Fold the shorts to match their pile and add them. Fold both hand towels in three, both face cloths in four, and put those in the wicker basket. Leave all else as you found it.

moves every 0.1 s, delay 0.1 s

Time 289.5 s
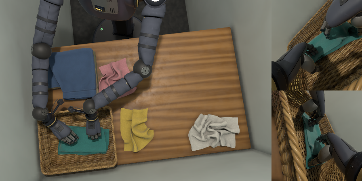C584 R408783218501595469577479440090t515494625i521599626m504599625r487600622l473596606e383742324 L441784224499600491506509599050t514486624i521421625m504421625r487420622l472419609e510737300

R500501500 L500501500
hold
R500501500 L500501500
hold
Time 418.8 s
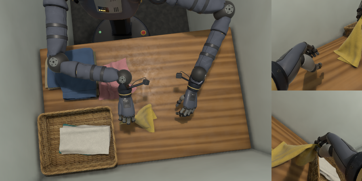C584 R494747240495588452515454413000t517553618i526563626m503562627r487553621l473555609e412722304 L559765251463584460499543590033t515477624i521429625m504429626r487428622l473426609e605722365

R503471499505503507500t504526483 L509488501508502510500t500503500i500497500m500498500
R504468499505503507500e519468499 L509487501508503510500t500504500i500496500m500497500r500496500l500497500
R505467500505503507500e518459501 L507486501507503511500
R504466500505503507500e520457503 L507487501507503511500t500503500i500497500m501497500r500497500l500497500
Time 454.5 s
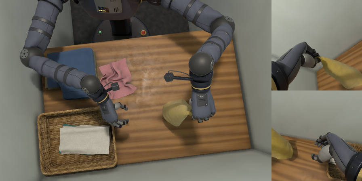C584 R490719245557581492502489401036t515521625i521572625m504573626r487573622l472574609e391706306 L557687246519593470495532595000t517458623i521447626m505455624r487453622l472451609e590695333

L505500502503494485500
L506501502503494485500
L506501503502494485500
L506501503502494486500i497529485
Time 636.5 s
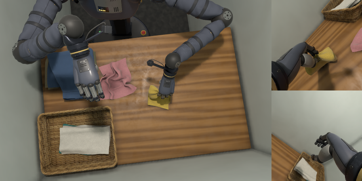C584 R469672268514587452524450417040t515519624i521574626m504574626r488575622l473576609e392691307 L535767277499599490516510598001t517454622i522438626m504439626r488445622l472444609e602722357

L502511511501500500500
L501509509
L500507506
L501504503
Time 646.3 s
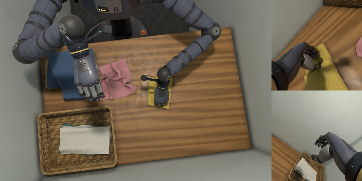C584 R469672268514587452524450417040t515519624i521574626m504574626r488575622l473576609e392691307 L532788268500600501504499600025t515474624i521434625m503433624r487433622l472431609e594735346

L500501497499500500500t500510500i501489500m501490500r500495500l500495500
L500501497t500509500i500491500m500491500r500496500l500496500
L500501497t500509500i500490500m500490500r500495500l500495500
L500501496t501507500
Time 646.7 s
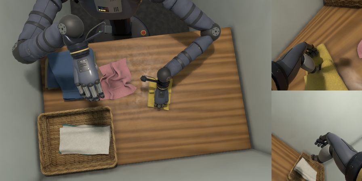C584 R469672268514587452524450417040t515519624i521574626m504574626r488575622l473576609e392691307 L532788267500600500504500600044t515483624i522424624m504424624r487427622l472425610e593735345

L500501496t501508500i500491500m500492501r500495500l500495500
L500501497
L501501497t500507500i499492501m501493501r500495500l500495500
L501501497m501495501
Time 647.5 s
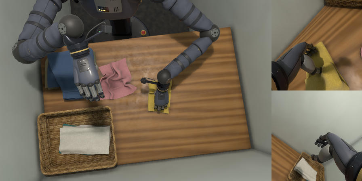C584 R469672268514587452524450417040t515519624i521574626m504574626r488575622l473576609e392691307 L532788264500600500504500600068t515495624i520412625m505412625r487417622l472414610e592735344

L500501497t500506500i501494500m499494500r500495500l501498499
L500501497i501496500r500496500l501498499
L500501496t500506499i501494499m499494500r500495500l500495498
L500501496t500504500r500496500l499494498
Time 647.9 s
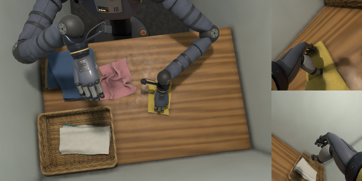C584 R469672268514587452524450417040t515519624i521574626m504574626r488575622l473576609e392691307 L532788263500600500504500600076t515499624i521408625m504408625r487412622l473413610e592736343

L500501497t500506499i500493499m500494500r500495500l499493498
L500501497t500504500l499494498
L500501497t500505500i500494500m500493501r500495500l500494498
L499501497t500504500
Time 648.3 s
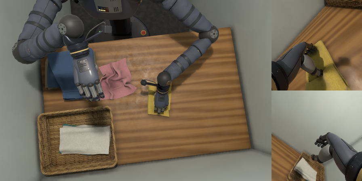C584 R469672268514587452524450417040t515519624i521574626m504574626r488575622l473576609e392691307 L532788262500600500504500600086t515504624i521402625m504403625r487407622l472406608e591736342

L499501497t500505500i500495500m500493501r500495500l500496498
L500501497m500495500
L500501496t500505499i500495499m500493499r500495500l499495497
L500502496i500497499
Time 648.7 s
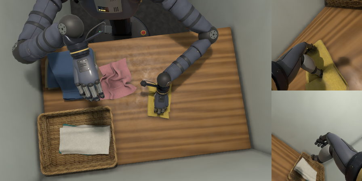C584 R469672268514587452524450417040t515519624i521574626m504574626r488575622l473576609e392691307 L532788261500600500504500600096t515509624i521397625m504398626r487402622l473403606e591736342

L500502497t500505498i500496499m501493499r500495500l499494497
L500501497
L500501497t500504498i500496498m501494499r500495500l500494497
L500501497m500495499l500497498
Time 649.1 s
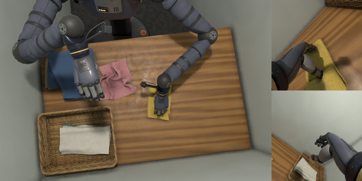C584 R469672268514587452524450417040t515519624i521574626m504574626r488575622l473576609e392691307 L532788259500600500504500600096t515512623i521393624m504393625r487397622l472399604e590736341

L500501497t501501499
L500500497t501500500i500501501
L500500498t501498500i500503501m500499500
Lt500496501i500503502
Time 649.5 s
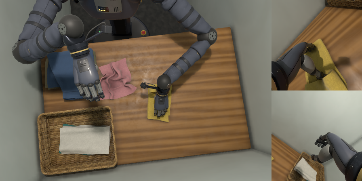C584 R469672268514587452524450417040t515519624i521574626m504574626r488575622l473576609e392691307 L532788258500600500504500600096t516514621i521391622m504390624r487393622l473398604e590736340

Lt500498502m499500501
Li500502501m499501501
Lt499500501
Lm500502500
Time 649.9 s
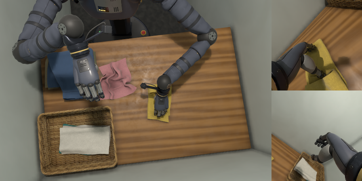C584 R469672268514587452524450417040t515519624i521574626m504574626r488575622l473576609e392691307 L532788258500600500504500600096t516512623i521393624m504391625r487393622l473399604e590736340

hold
L500501500m500502500
Lt500501499m500502500
L500499502498500500500
L500498504496500500500t500501500i500501500m500503501
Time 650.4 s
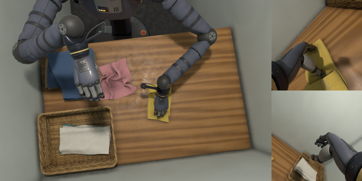C584 R469672268514587452524450417040t515519624i521574626m504574626r488575622l473576609e392691307 L531788258500600500504500600096t515512623i521394624m504392625r487393622l473398604e589736340

L501497507495499501500
L501497509495500500500t500499500r500501500
L500498512496500500500e508494509
L500499514e507495509
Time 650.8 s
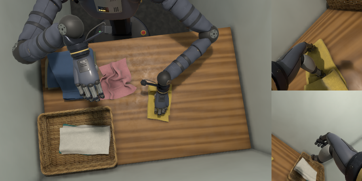C584 R469672268514587452524450417040t515519624i521574626m504574626r488575622l473576609e392691307 L532787260500600493503507600096t515512623i521395624m504395626r487393622l472398604e592736344

L500500515499500500500e506497509
L501500515499500500500t500499500l499498499
L500499515t500498501
L501499514499500500500t500497501m500501499r500501500l500499499
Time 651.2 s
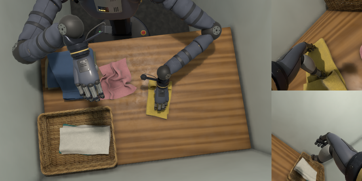C584 R469672268514587452524450417040t515519624i521574626m504574626r488575622l473576609e392691307 L532786266500600491503509600096t515510623i521395624m504395626r487394622l472398604e595734348

L500500515t500497501
L500500515t500495501i500502501m500502500r500502500l500501500
L500499515499500500500m500501500
L500499515i500503501m500502500r500502500l499499499
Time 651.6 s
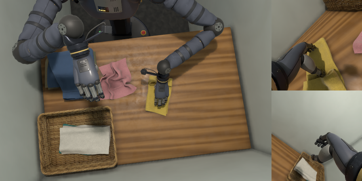C584 R469672268514587452524450417040t515519624i521574626m504574626r488575622l473576609e392691307 L532786273500599490503510599095t515506624i521395624m504396625r487396622l473400605e597733352

L500498514
L499497514t500500501i500504500m500504500r500503500l499499500
L500495513t500501500r500503500
L502492511499500500500t500497500i500504500m500504500r500503500l500503501
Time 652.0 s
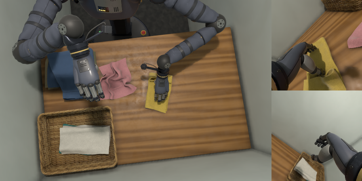C584 R469672268514587452524450417040t515519624i521574626m504574626r488575622l473576609e392691307 L532785279500599489503511599090t515504625i521399625m504398625r487398622l473402606e599732355

L504486507500500500500t500498499i500505500m500505500r500504500l500503502
L505481503t500498499i500506500m500505500r500504500l500502501
L504478500502500500500t500497499i500505500m500505500r500504500l500501500
L503479499t500495500i500505500m500505500r500504500l500505502
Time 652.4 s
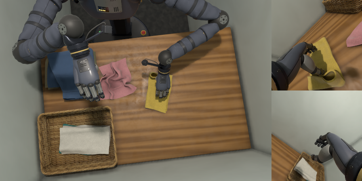C584 R469672268514587452524450417040t515519624i521574626m504574626r488575622l473576609e392691307 L533780282500599489503511599082t515501624i521406625m504404625r487403622l472404606e601728358

L503482498t500498500i500501500m500501500r500506500l500505502
L502487498t500487501i500507500m500504500r500509500l500505501
L501493499t500498500i500501500r500502500l500499500
Lt500488500i500506500m500504500r500501500
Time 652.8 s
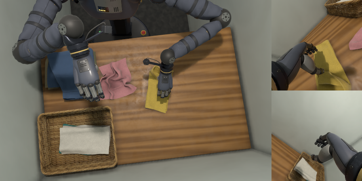C584 R469672268514587452524450417040t515519624i521574626m504574626r488575622l473576609e392691307 L535772281500599490503510599073t515497624i521410625m504408625r487409622l473410609e602725358

Lt500504499i500498500m500501500
Lt500504500
hold
L500501499t500503500
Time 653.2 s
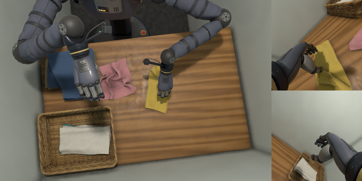C584 R469672268514587452524450417040t515519624i521574626m504574626r488575622l473576609e392691307 L535772281500600490503510599066t515493624i521412625m504411625r487410622l473410609e602725358

L500503495501501500500
L499505490502502500500
L497508483502503500500
L496511478502504500500
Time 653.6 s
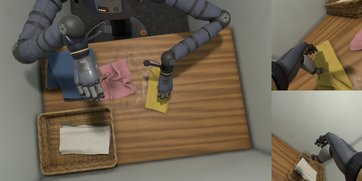C584 R469672268514587452524450417040t515519624i521574626m504574626r488575622l473576609e392691307 L535773279500600492504508600070t515496624i521411625m504411625r487410622l473410609e601726356

L497512477502505500500
L497513478502505500500
L497515481503506500500e492505486
L498516485503506500500
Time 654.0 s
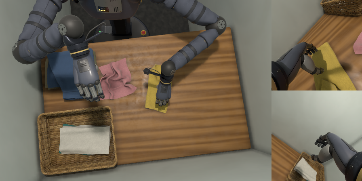C584 R469672268514587452524450417040t515519624i521574626m504574626r488575622l473576609e392691307 L533778270499600495511505599070t515496624i521411625m504411625r487410622l473410609e598730350

L499513492
L499511498500501500500
L500511501
L500511501
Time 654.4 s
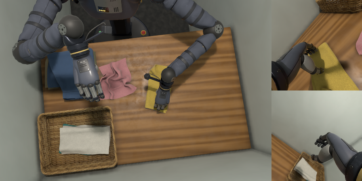C584 R469672268514587452524450417040t515519624i521574626m504574626r488575622l473576609e392691307 L532784266499600498517502599070t515496624i521411625m504411625r487410622l473410609e595732347

L500508500
L500505500
L500503500
hold
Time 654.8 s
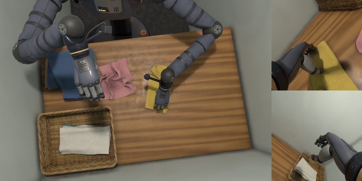C584 R469672268514587452524450417040t515519624i521574626m504574626r488575622l473576609e392691307 L533787266499600498517502599070t515496624i521411625m504411625r487410622l473410609e595733347

hold
hold
L500502500t500499500m499499500
L500503500
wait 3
L500502500501500499500m500499501
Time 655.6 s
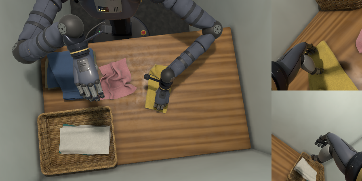C584 R469672268514587452524450417040t515519624i521574626m504574626r488575622l473576609e392691307 L532788266499600498517502599070t515496624i521411625m504411625r487410622l473410609e595733347

Lt501499501
L500502500501500500500
Li501500500
Lt501499500
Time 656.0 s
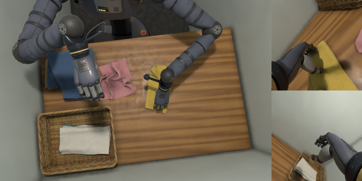C584 R469672268514587452524450417040t515519624i521574626m504574626r488575622l473576609e392691307 L532788266500600499517501599070t515496625i521411625m504411626r487410622l473410609e595734347

L501503500t501496500i500503500m500501500r500506500l500505500
Lt501488500i500507501m500503500l500505500
Lt501480499i500511500m500506499r500506500l500504500
Lt501478498i500513500m500508499r500504500l499501499
Lt501478496i500514498m500510499r500506500l499502498
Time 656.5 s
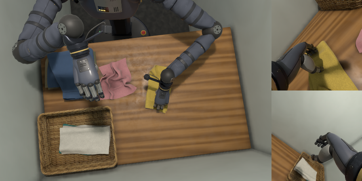C584 R469672268514587452524450417040t515519624i521574626m504574626r488575622l473576609e392691307 L532788266500600499517502599059t515488625i521416626m504413625r487416622l474417611e595733347

Lt501487497m500509499r500507500l500507499
Lt500498499i500504499m500504500r500504500l499503499
Lt499510502i500497501m500499501r500501500l499498499
Lt499518502i500491501m500495501r500495500l499492499
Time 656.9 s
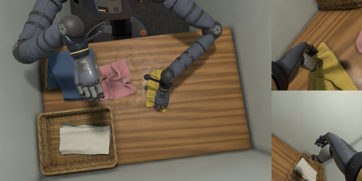C584 R469672268514587452524450417040t515519624i521574626m504574626r488575622l473576609e392691307 L532788266500600499517502599029t516469622i521428624m504424624r488422622l473423610e595734347

Lt499515502i500494501m500498501r500498500l500496499
L500502500500500500500t500512501i500494500m500498501
Lt500505501i500499500m500502501r500503500l500503500
Lt500499500m500500501r500503500l500503500
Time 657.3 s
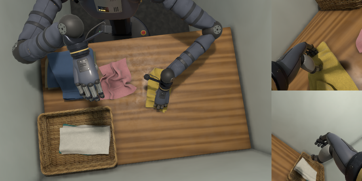C584 R469672268514587452524450417040t515519624i521574626m504574626r488575622l473576609e392691307 L532788266500600498517502598049t515485624i521421625m504421625r488420622l473418609e595734347

Lt501486499i500507500m500502500r500506500l500506500
Lt502470493i500514498m500506498
L501503501500500500500t504457485i500523495m500511497
Lt505461482i499523493m500514496r500505500l500505500
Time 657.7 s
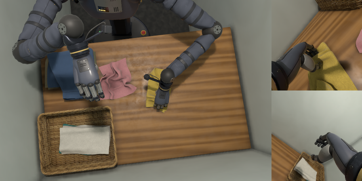C584 R469672268514587452524450417040t515519624i521574626m504574626r488575622l473576609e392691307 L532788266500600498517502598025t516468622i521430624m504425624r488426622l472424609e595734347

Lt503475488i499518495m500512498r500506500l500507500
L500501501500500500500t502483493i499516496r500507500l500507500
Lt502484493m501507499r500506500l500506500
L501502501500500500500t502486494i500516496m501507499r500506500l500505500
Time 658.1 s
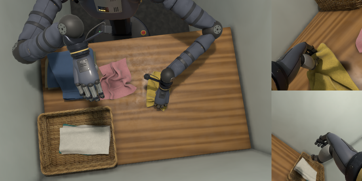C584 R469672268514587452524450417040t515519624i521574626m504574626r488575622l473576609e392691307 L532788266500600497517503598008t516456619i520434624m504433624r488432622l472431609e595734347

Lm501507499r500505500l500504500
L500502501499500500500m500507498l500503500
Lt502480490i500519494m500509497r500503500l500503500
Lt503473485i499523491m500511496
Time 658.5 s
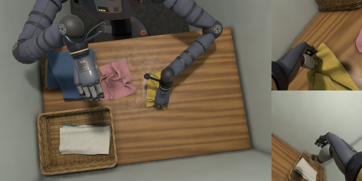C584 R469672268514587452524450417040t515519624i521574626m504574626r488575622l473576609e392691307 L532788266499600496517504598007t517457620i521435625m504435624r488437622l472436609e595734348

L501502500500500500500t504472484r500503499
L501502501499500500500t504472484i499524491m500511496l500501500
L501502501t505472484m501511496l500501500
Li501525491m501512496r500503500l500502500
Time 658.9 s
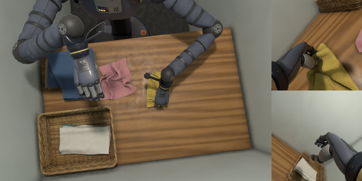C584 R469672268514587452524450417040t515519624i521574626m504574626r488575622l473576609e392691307 L532788266499600494518506598006t516456620i519435625m503436624r487439622l472438609e596734348

Lt505471483i501526490
Lm501513495r500503500l500502500
Li500527490
Lt504470482i500527489r500503499
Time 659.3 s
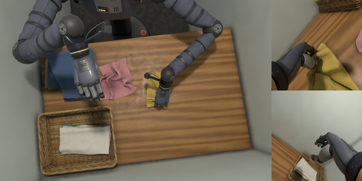C584 R469672268514587452524450417040t515519624i521574626m504574626r488575622l473576609e392691307 L532788266499600494518506598005t516456620i520435625m504437625r487440622l472440609e596734349

Lt505470482m500513495l500501500
Lt505469482
Lt503469481i498527489m500513495r500503500l500501500
Lt502468481l501501500
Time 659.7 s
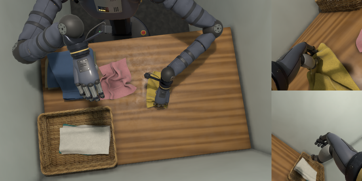C584 R469672268514587452524450417040t515519624i521574626m504574626r488575622l473576609e392691307 L533788266499600494518506598004t519456621i524436626m504438625r487442622l472441609e596734349

Lm501513495
Ll500501500
Lt504468480i501529488r500502499l500501500
Ll500501500
L501499502500499500500m500513494l500501500
L501493503
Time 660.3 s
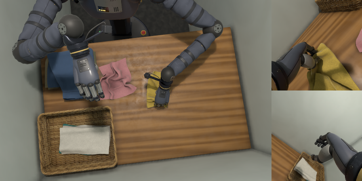C584 R469672268514587452524450417040t515519624i521574626m504574626r488575622l473576609e392691307 L533788266499600494518506598004t518456621i521436626m505438625r487444622l472442609e596734349

L501486503499499500500t503467480
L501480503m501513494
L500477502499499500500r501502500l500501500
L500475501499499501500i498530487m501514494
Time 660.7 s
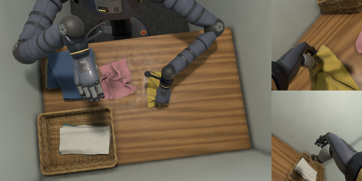C584 R469672268514587452524450417040t515519624i521574626m504574626r488575622l473576609e392691307 L533782267499600493516507598003t518455621i521436626m503439625r487444622l472443609e597732350

L500472499498499501500m501514494
L500468498498498500500t503467479
L499465496498498500500
L499462493498498500500r500501500e499489492
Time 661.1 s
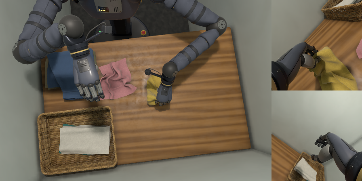C584 R469672268514587452524450417040t515519624i521574626m504574626r488575622l473576609e392691307 L533770267499600490514510599003t520456621i524436627m503440625r488445622l472444609e598728349

L500461490e498486489
L500462488499498500500
L500464486498498500500
L500466482497498500500
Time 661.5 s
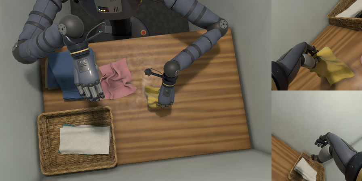C584 R469672268514587452524450417040t515519624i521574626m504574626r488575622l473576609e392691307 L533754263499599488511512599003t520456621i524436627m503440625r488446622l472444609e597723345

L499469477497497501500
L498474472497497501500l500501500
L497478468497497500500
L497481466497498500500
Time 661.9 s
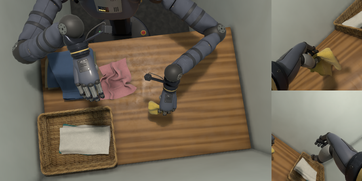C584 R469672268514587452524450417040t515519624i521574626m504574626r488575622l473576609e392691307 L533741253498599484508516598003t520455621i524436627m503440625r488446622l472444609e592721337

L497484465497498500500
L497487465497498500500i495530487
L498491471498498500500
L498494479
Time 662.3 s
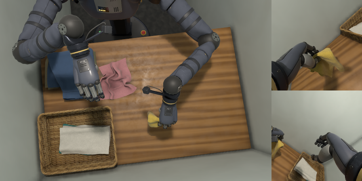C584 R469672268514587452524450417040t515519624i521574626m504574626r488575622l473576609e392691307 L531734238499598481505519598003t519455621i524436627m503440626r488446622l472445609e584720327

L499497489499499500500
Lm501514494
hold
hold
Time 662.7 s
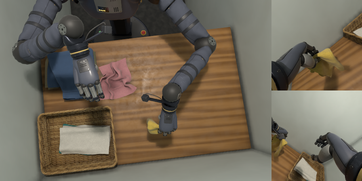C584 R469672268514587452524450417040t515519624i521574626m504574626r488575622l473576609e392691307 L531732232499598480503520598003t519455621i523436627m503440626r488446622l472445609e581719323

Lt503466479r500501500
hold
L500499500
Li496531486r500502499
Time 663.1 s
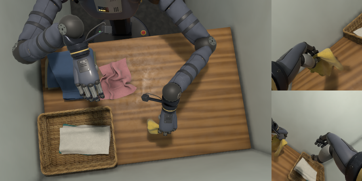C584 R469672268514587452524450417040t515519624i521574626m504574626r488575622l473576609e392691307 L531732232499598480503520598002t519455621i523435627m503440626r488446622l472445609e581719323

hold
Ll500501500
hold
hold
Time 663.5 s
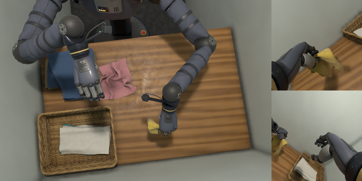C584 R469672268514587452524450417040t515519624i521574626m504574626r488575622l473576609e392691307 L531732232499598480503520598002t519455621i523435627m503440626r487447622l472445609e581719323

hold
hold
hold
hold
